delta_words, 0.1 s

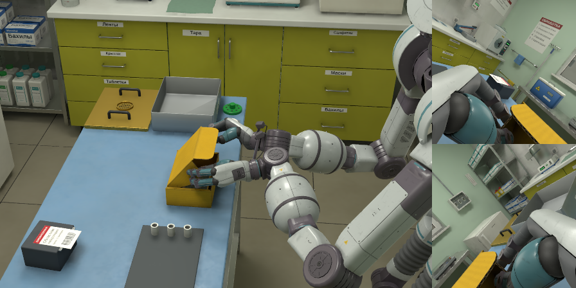R -44 1117 1730, -95 27 -18, -21 -10 97, 4, tips 22 48 153, 30 72 157, 6 72 154. L -66 1120 1541, -83 33 44, 51 17 84, 6, tips 21 -47 153, 30 -75 157, 6 -71 153. Base. Camera 1247, 0 55 84, 100 0 0

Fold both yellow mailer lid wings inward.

R right 4 down 18 near 3 tipnear 5 cw 5 tipleft 8 close 4t500505499i499486496m500501500 L right 5 down 16 tipnear 3 cw 4 tipleft 4 close 6t500496499i499514496m500499501 B500500500
